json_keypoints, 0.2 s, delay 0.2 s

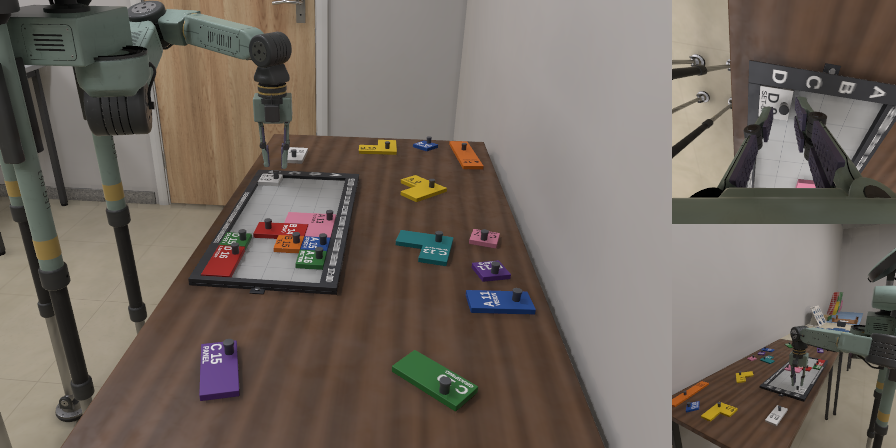R 490 186 65, 0 0 -100, 99 15 0, 28. Base. Camera 764 -1048 517, -9 89 -44, 99 11 1
{"arm": {"points": [489.8, 186.2, 184.6, 466.5, 182.5, 64.6, 513.6, 189.9, 64.6]}, "base": [0.0, 0.0, 0.000]}

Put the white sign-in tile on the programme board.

{"arm": {"points": [495.3, 253.4, 195.2, 471.8, 249.4, 75.2, 519.0, 256.8, 75.2]}, "base": [-0.1, 0.0, 0.000]}
